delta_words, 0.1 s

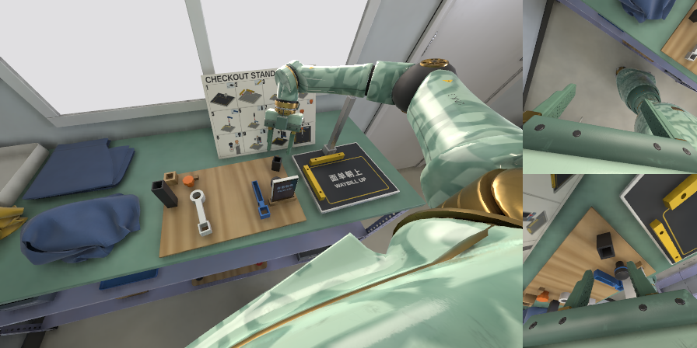R 60 417 429, -10 93 -36, 96 -1 -29, 57. L -411 184 -99, 0 100 0, 86 0 51, 110. Base. Head -30 52. Camera 530, 0 79 61, 100 0 0

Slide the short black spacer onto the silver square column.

R down 15 away 1 tipleft 1 L right 0 B500500500
